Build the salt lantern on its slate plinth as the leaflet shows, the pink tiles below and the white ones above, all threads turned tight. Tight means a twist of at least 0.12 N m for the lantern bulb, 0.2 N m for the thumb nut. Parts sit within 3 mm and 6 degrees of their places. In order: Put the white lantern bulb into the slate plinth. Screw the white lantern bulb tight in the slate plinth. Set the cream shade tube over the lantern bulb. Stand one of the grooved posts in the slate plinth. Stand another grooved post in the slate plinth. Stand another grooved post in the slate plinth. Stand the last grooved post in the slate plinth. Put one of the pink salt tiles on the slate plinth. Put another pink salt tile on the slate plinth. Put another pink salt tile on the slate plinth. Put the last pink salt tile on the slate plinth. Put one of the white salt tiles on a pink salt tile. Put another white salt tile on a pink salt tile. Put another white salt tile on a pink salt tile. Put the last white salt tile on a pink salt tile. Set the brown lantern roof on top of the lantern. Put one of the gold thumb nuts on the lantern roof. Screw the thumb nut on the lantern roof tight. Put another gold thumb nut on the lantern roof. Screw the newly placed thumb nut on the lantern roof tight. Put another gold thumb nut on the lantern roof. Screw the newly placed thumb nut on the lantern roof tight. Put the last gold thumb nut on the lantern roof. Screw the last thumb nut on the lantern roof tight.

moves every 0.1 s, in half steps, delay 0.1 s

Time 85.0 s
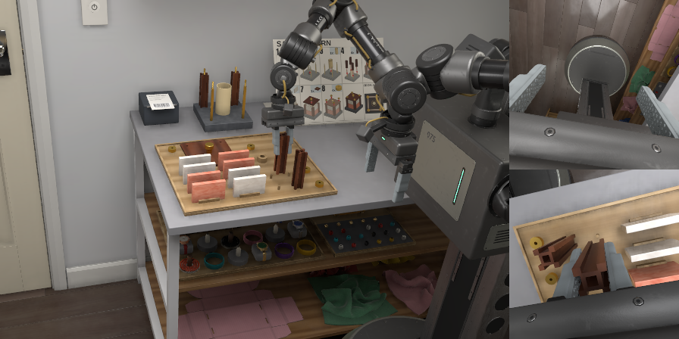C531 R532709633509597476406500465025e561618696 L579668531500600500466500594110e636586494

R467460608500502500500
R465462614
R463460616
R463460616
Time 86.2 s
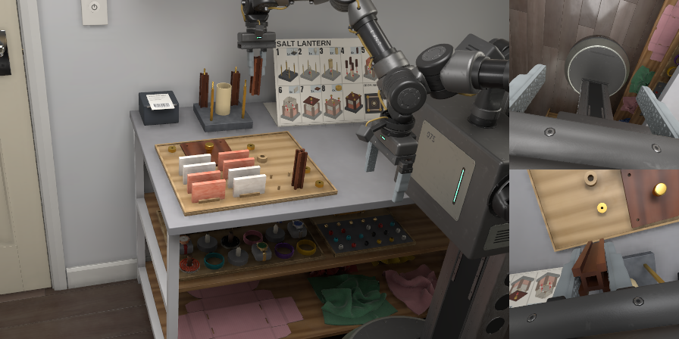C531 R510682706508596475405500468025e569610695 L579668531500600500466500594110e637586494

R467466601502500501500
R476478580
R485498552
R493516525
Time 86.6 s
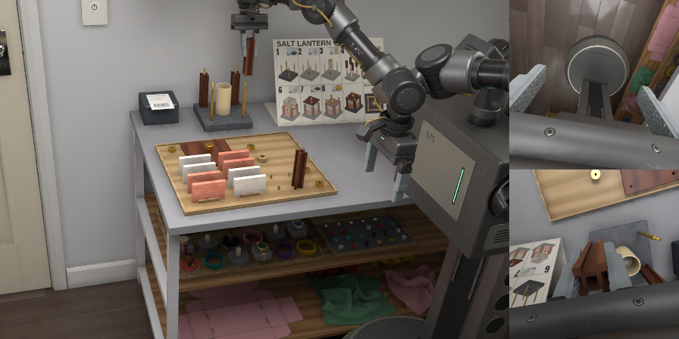C531 R504676726508596475405500468025e554620689 L579668531500600500466500594110e637586494

R497516510
hold
hold
hold
R501510498501500498500
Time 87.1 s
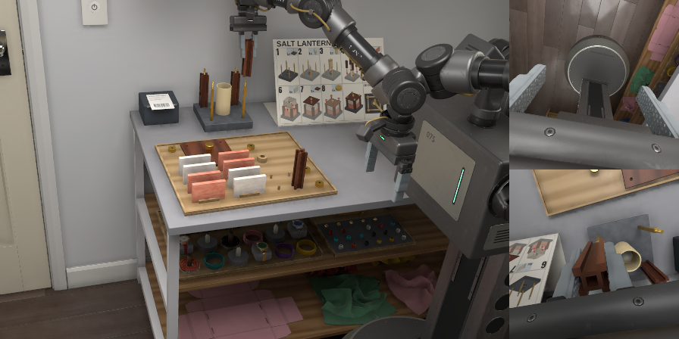C531 R504679728508597475405499468025e552624691 L579668531500600500466500594110e637586494

R501520498
R500520500
R500518500
R500528500
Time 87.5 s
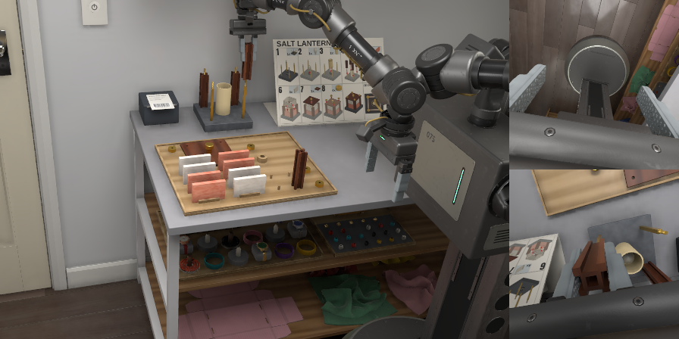C531 R504682728509597476405500468025e552624691 L579668531500600500466500594110e637586494

R501540498
R500562500
R500580500502500501500
R500590500
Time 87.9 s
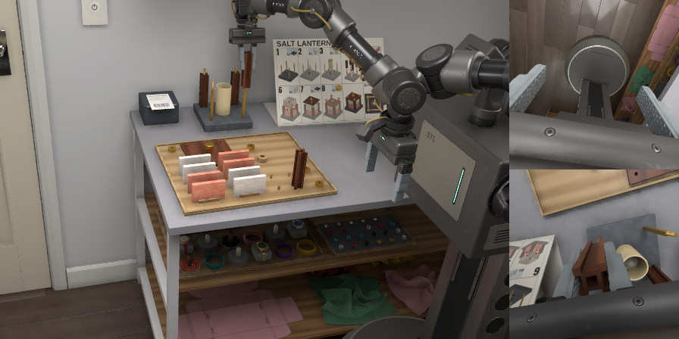C531 R504691728509597476405500468025e553626694 L579668531500600500466500594110e637586494

R500590500
R500584500
R500570500
R500550500
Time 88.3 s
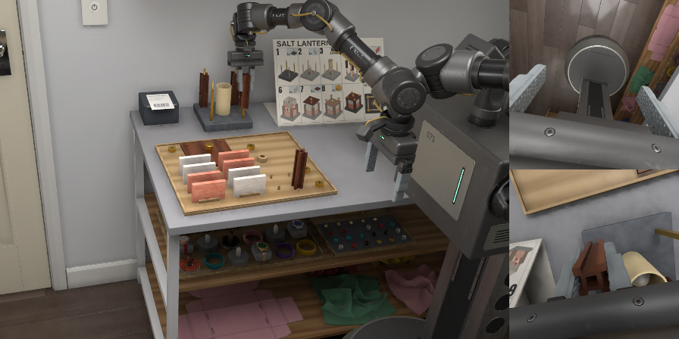C531 R504710728509597476405500468025e554633701 L579668531500600500466500594110e637586494

R500530500
R501514498
R503506500500500500511
R500502500
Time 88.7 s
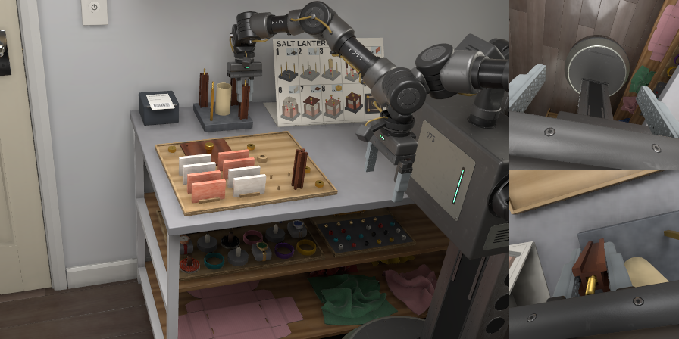C531 R504718728508597476405500468025e555636704 L579668531500600500466500594110e637586494

hold
hold
hold
hold
R503476500
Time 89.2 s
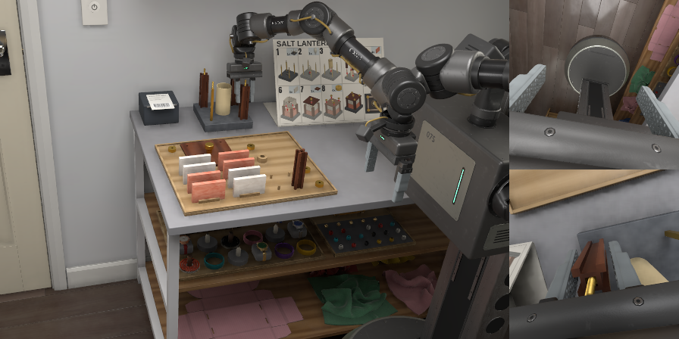C531 R504718728508597476405500468036e554637704 L579668531500600500466500594110e637586494

R500448500
R498416499
R502394497e489460459
R506382489500494500500
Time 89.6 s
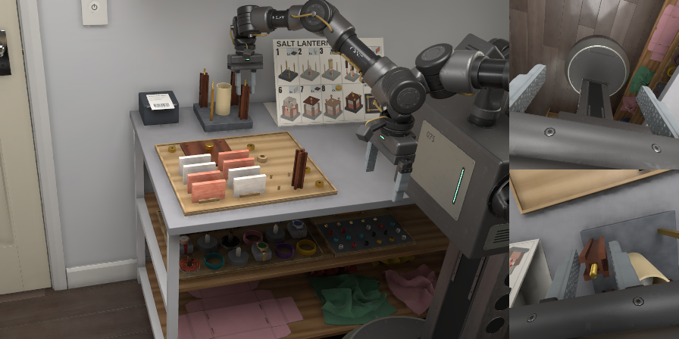C531 R504708728508597476405500468036e554632701 L579668531500600500466500594110e637586494

R511388476500488500500
R524412453498478499500
R537442430498466499500
R547478410501454498500
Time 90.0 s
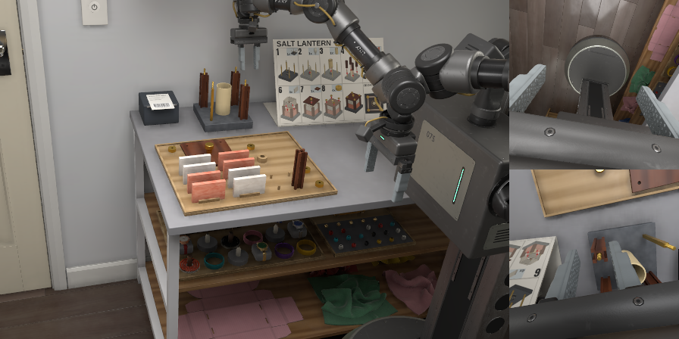C531 R506686722510597477409500459036e556619691 L579668531500600500466500594110e636586494

R554504395501448498508
R557518390498446499500
R557522390498444499500e551476519
R556524389500444500500e536500533
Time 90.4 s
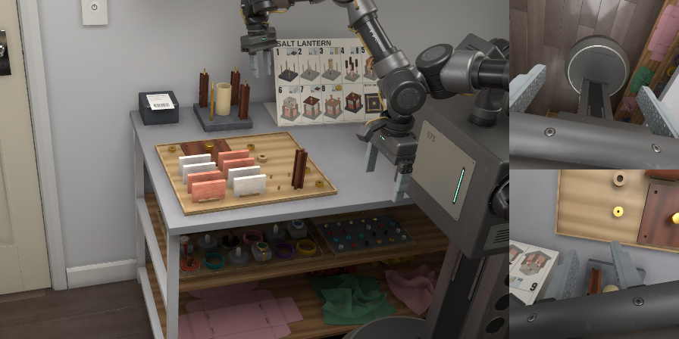C531 R517685701518597482429500429044e569605689 L579668531500600500466500594110e636586494

R554522390500444500500e524504528
R554522390498444499500e512502514
R554524388498444499500e498506509
R554524388498446499500e484510501
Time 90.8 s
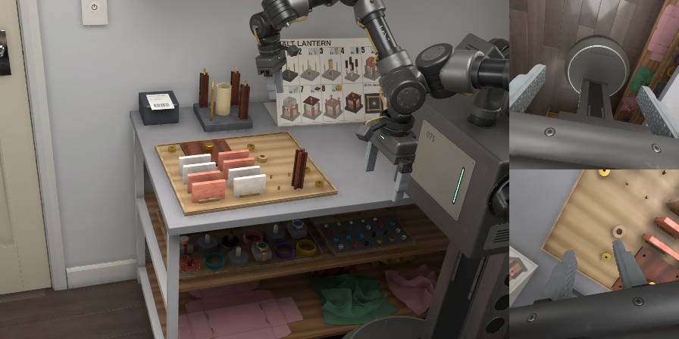C531 R529690677524597492464501407044e575605694 L579668531500600500466500594110e636586494

R553524389498446499500e473512492
R553524389498444499500e461516482
R552524391497446498500e450520474
R547524403497452498500e447518467
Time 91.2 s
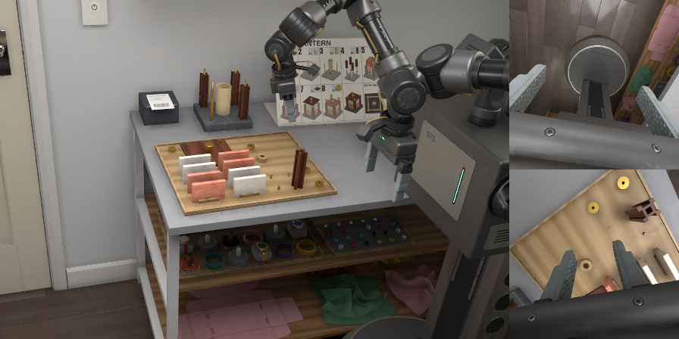C531 R540695654525597503505502400044e570607691 L579668531500600500466500594110e636586494

R538526418498460499500e449520465
R524530446497474500500e457522474
R512532471497488498500e469520488
R503522490
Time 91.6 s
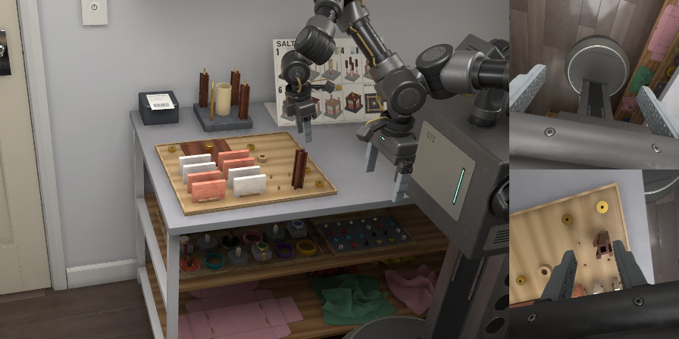C531 R548700637523597510534502406044e560610684 L579668531500600500466500594110e637586494

hold
hold
hold
hold
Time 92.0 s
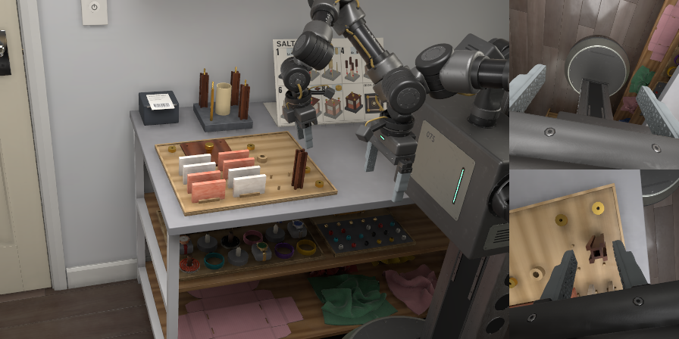C531 R548703636524596509535500406044e557612683 L579668531500600500466500594110e636586494

R500524500
R500550500
R500574500
R500584500
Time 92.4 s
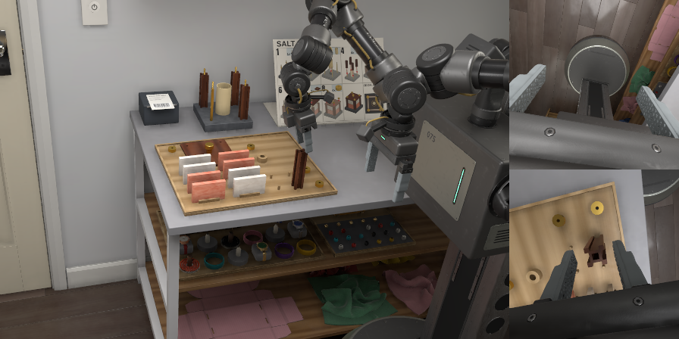C531 R548708636525597509535500406044e555614683 L579668531500600500466500594110e637586494

R500570500499500502500
R500548500
R502524501
hold
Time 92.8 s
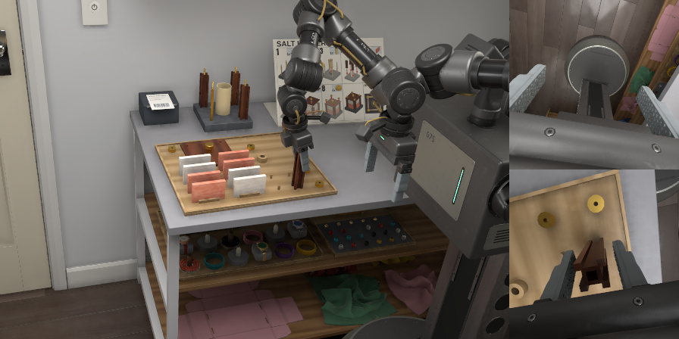C531 R548723636524597509535500406044e547622681 L579668531500600500466500594110e637586494

hold
R500498500500500500472
hold
hold
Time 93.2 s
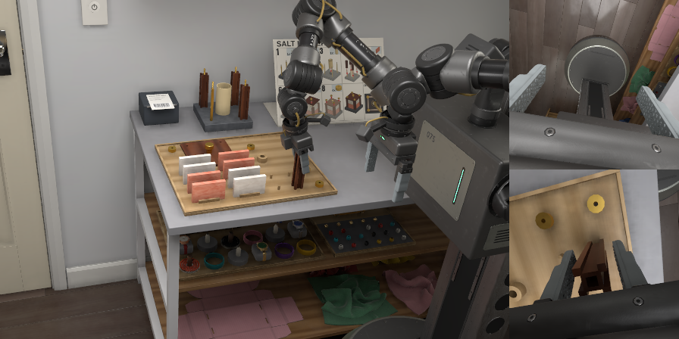C531 R548724636524597509535500406044e547622681 L579668531500600500466500594110e637586494

hold
hold
hold
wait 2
R501478498
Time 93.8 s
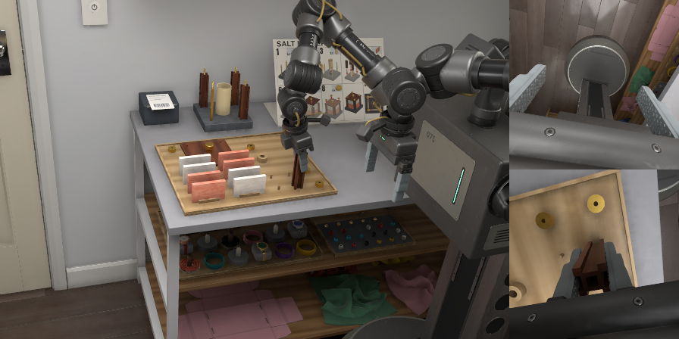C531 R548724636524597509535500406025e547622681 L579668531500600500466500594110e636586494

R499454502e523478513
R494434511500506500500e536472525
R486428525500514500500e543474536
R470438552500526500500e546488551
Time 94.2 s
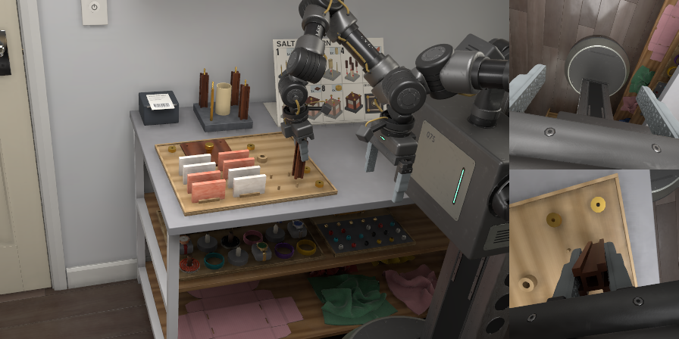C531 R547713637524597508532500405025e552618684 L579668531500600500466500594110e636586494

R454454579501540498500e542504563
R445464594501548498500e545498553
R441466599503552500500e549476528
R439464602503552500500e546470513
